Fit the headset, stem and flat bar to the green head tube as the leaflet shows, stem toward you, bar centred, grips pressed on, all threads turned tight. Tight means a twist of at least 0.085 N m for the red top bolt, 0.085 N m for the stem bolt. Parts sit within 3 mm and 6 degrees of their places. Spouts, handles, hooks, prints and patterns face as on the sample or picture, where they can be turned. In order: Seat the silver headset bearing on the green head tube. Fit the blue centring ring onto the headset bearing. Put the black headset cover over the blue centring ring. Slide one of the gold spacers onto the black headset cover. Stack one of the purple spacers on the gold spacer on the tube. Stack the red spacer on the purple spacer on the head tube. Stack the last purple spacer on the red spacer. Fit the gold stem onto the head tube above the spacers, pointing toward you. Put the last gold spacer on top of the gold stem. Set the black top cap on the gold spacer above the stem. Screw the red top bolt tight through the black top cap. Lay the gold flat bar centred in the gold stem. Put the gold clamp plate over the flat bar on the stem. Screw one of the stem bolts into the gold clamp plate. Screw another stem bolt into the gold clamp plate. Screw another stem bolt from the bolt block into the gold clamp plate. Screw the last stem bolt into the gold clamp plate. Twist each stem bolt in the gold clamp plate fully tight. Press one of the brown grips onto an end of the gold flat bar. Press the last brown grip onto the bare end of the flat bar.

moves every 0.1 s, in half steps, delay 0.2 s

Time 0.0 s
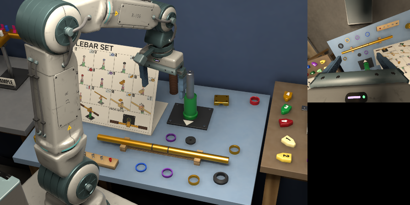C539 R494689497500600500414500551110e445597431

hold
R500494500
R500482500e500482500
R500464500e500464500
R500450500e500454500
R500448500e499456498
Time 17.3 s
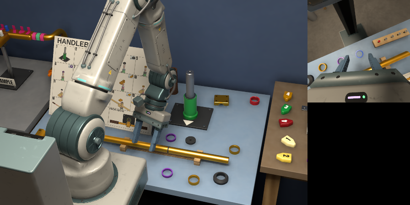C539 R473752499470585456417500556059e480616506

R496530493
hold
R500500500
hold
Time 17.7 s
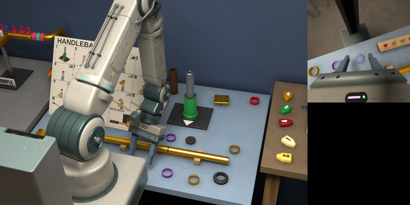C539 R471759496472585455415500552059e481622510

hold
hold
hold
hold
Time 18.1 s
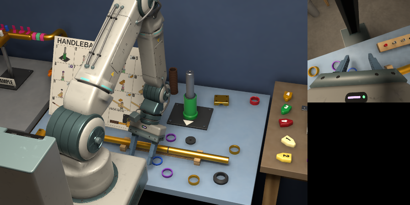C539 R471759496472585455415500552059e481622510

R503476501500494500500
R508456504500488500500
R520464508499474498500
R527492512499462498500
R523524511500466500500
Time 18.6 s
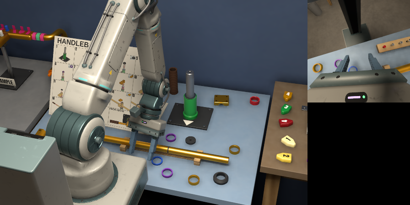C539 R473753497477585453410500544059e478617508

R513542506500480500500
R507532502500492500500
R503512501
hold
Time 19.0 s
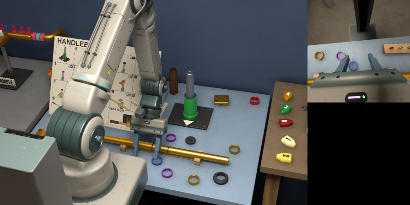C539 R477759499485585449404500528059e476623514

hold
R516500509
R531500517
R540500518
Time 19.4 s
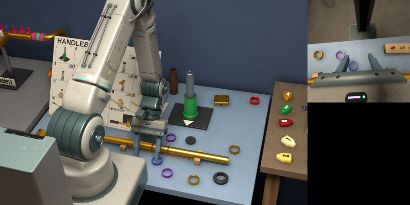C539 R478759499485585449404500528059e476623513

R535500516
R520500510
hold
hold
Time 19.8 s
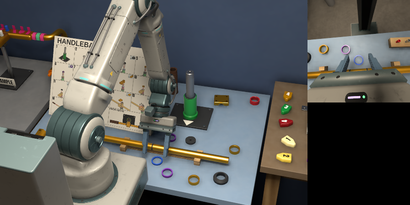C539 R484759503485585449404500529059e479624513

hold
R500514500
R501528502
R501536502
R500536500
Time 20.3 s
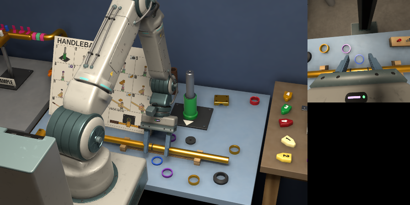C539 R484761503485585449404500529059e480627514

R499530498
R500520500
hold
R500506500
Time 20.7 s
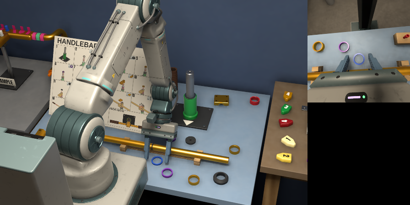C539 R484767503485585449404500529059e481631517

hold
hold
R500502500
R500500500499500498460
R500498500499500498460
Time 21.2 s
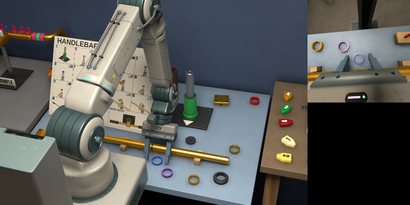C539 R484768503484585449404499528059e482632517

R502498499500500500460
hold
hold
hold
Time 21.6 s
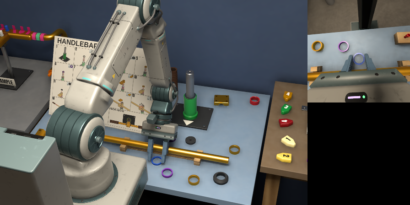C539 R484768503484585449404500528036e481632517

R503478508
R510454518500502500500
R521428537500506500500
R531414555500508500500
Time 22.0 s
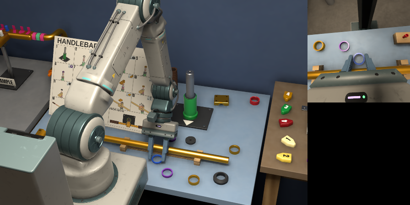C539 R485765504485585449404500529036e481630516

R539406571500510500500
R541408577500510500500
R543408578500512500500
R546410580500512500500
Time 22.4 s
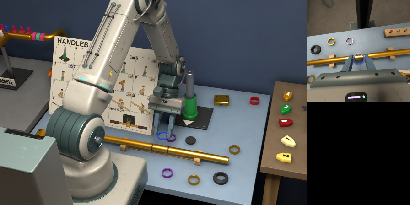C539 R491747516482585451406500534036e480620510

R546412581500512500500
R546416581498510501500
R544418582498510501500
R544424582500512500500
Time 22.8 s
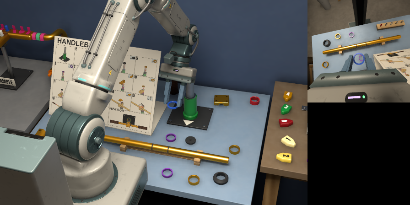C539 R501729532478585452409500542036e480617507

R544430580500512500500
R543442576500510500500
R537466566500508500500
R530492551500508500500
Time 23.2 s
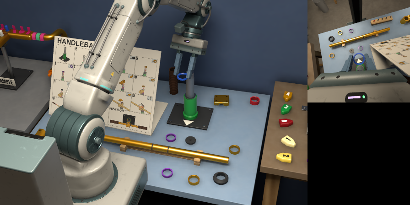C539 R510713549474585454413500549036e482621509

R518516530
R508530512
R501522502
hold
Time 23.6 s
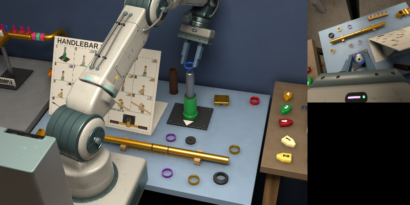C539 R515712558472585455415500552036e486632514

hold
R500512500
R500526500
R500534500
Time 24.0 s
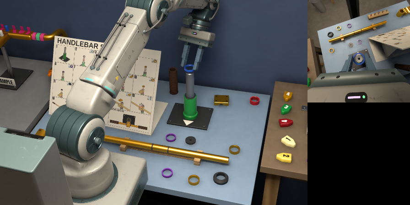C539 R515715558472585455415500552036e487634515

R500538500
R500552500
R500564500
R500570500
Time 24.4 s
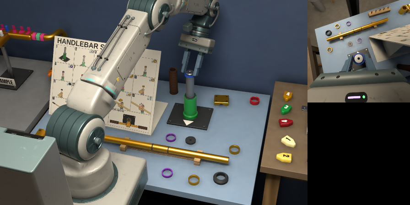C539 R515723558472585455415500552036e488638516

R500570500
R500564500
R500552500
R500536500
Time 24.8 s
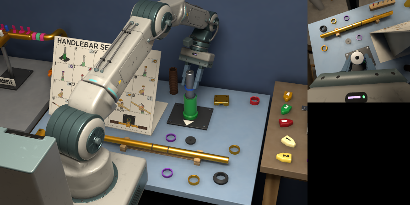C539 R515737558472585455415500552036e489646519

R500524500
hold
R500504500
hold
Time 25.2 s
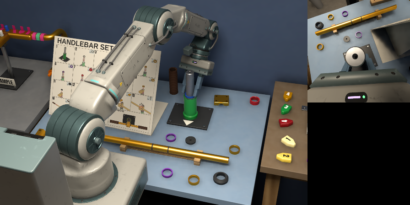C539 R515742558472585455415500552036e490649520

hold
R500504500500500500520
hold
hold
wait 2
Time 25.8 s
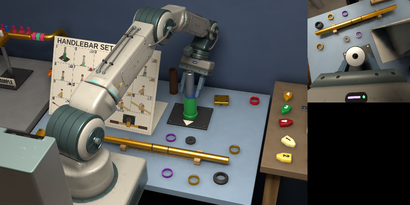C539 R515743558472585455415500552056e490650520

hold
hold
R500482500
R500460500
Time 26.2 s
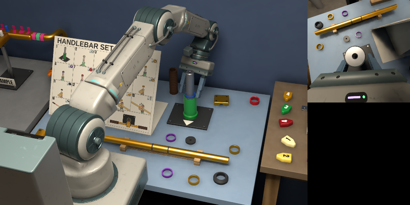C539 R515743558472585455415500552056e490650520

R500432500
R499414498
R500406500
R501408496
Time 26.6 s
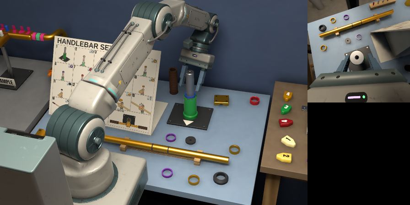C539 R515733558472585455415500552056e489645519

R506428479500498500500
R512450454500496500503
R520478422498492501500
R526498396498490501500
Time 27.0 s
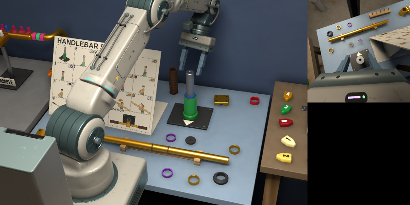C539 R516716554473585455414500551059e487630513

R531516384500490500500
R530526382500490500504
R531538384500488500500
R530548389500488500500
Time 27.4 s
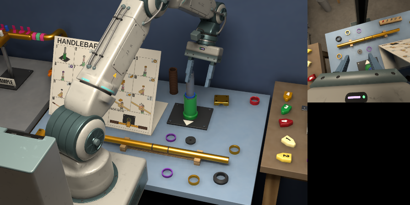C539 R522718531476585453411500545063e488619503

R528556394499490498500
R526562396497490499503
R526570401498490501500
R526574407500490500500
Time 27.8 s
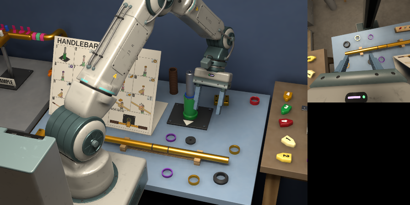C539 R528729509480585451407500538066e492616497

R524574414500492500500
R522574421500492500500
R519574430500492500500
R514570442499494498503
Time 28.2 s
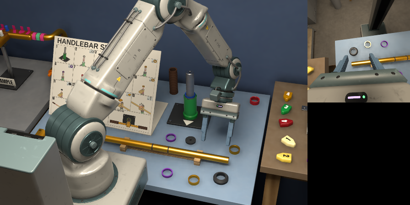C539 R533745491483585450405499532066e500621496

R509562459499496498500
R505552477
R504530492
R502510499
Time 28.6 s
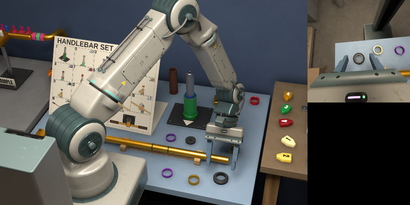C539 R535758481485585449404500529066e506630496

R500500500
hold
hold
hold
R499516503
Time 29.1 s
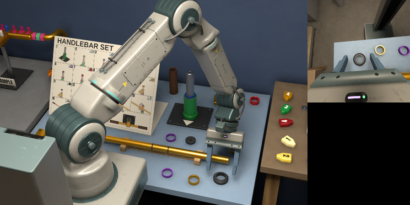C539 R535759481485585449404500529069e506631497

R499532503
R499538503
R501534502
R501526502
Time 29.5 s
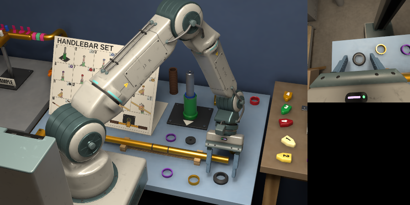C539 R535763481485585449404500529069e507633498

R500518500
R500508500
hold
hold
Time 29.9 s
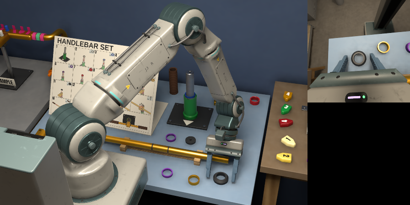C539 R535768482485585449404500529069e509638499

R499500498
R499498498500500500460
R499498498500500500460
R500498500500500500460
R500500500500500500460
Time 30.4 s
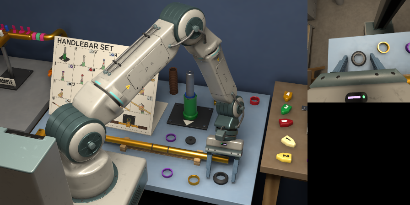C539 R535768481485585449404500529046e509638499

R500500500500500500490
R500500500500500500490
R500500500500500500490
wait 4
R497478509
R493456523
R487434549
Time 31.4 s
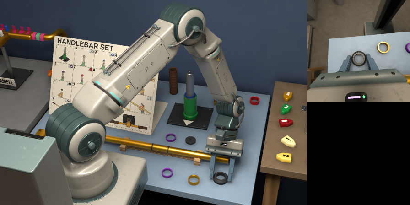C539 R535767482484585449404500529045e508637499

R481424570
R479418587
R476420592500500500500
R475422595
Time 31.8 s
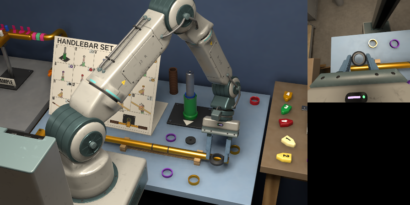C539 R531752495485585449404500529045e500627500

R476424597
R476424599
R474428599
R474430597
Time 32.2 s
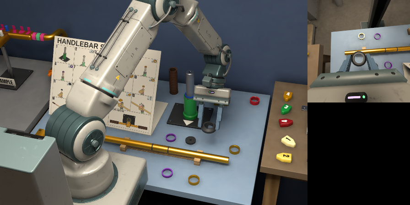C539 R526735515485585449404500529045e492621503

R474432597
R476434597
R477438594
R477444590
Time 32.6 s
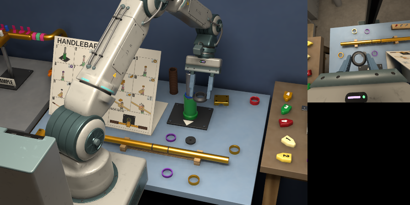C539 R521723533485585449404500529045e487621506

R477452588
R479468577
R484488560
R492510534
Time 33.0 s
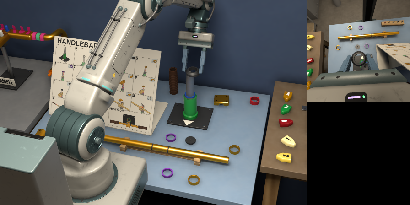C539 R517711552485585449404500528045e484626512

R498524513
R500520500
R499508498
hold
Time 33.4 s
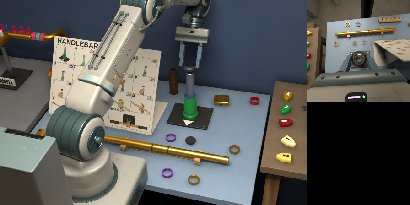C539 R515714558485585449404500529045e483633516

hold
R501512502
R501522502
R501532502
R500536500
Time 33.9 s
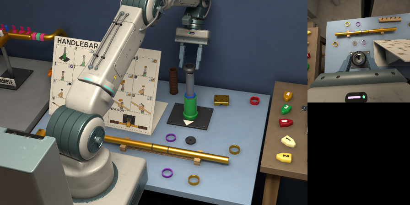C539 R515715558485585449404500529045e483633516

R498550501
R499566503
R501574502
R499576503
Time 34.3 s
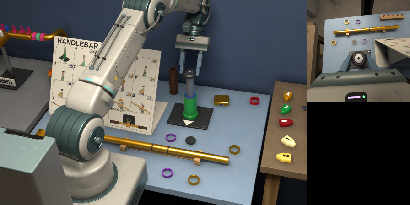C539 R515722558485585449404500529045e484637518

R499568503
R501556502
R501540502
R499528503
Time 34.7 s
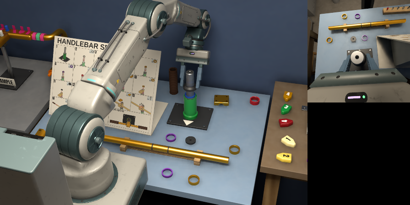C539 R515737558485584449404500529045e486646521

hold
hold
hold
R501506502502500499521
